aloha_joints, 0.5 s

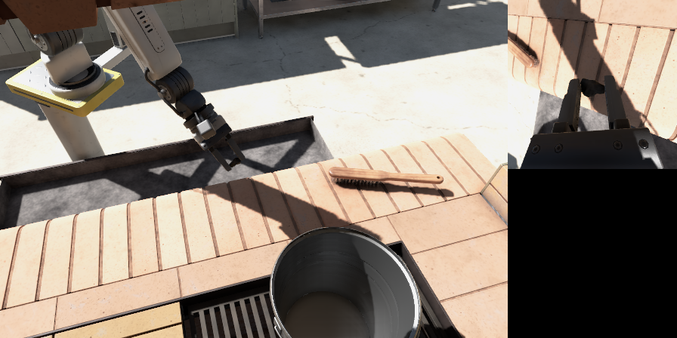R joints 7 27 125 4 -14 24, 593 -64 328, 68 -10 -73, -46 -83 -31, 26. Camera 868 -499 879, -31 59 -75, 90 44 -2
[0.124, 0.464, 2.174, 0.077, -0.251, 0.416, 0.38]

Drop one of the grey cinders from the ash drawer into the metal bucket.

[0.211, 0.537, 1.799, 0.002, 0.011, 0.388, 0.34]
